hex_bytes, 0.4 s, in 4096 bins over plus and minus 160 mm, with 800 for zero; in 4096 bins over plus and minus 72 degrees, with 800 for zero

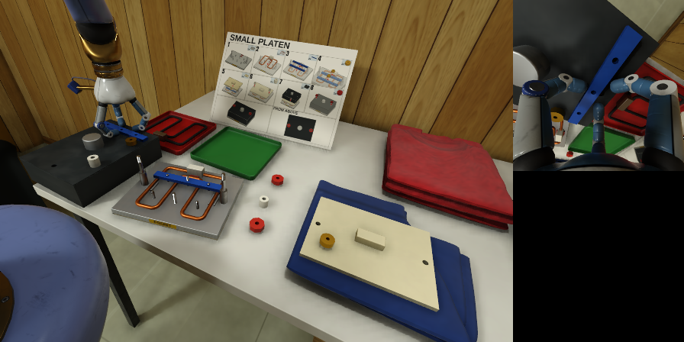R -328 353 619, 0 100 1, 45 -1 89, 38, tips 0 -27 132, 23 14 132, -23 14 132. Camera 416, 4 60 80, 100 -7 0

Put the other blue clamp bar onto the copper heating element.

801800800800800800CF88007CC7FA7D57DE7FC82C7E17FB
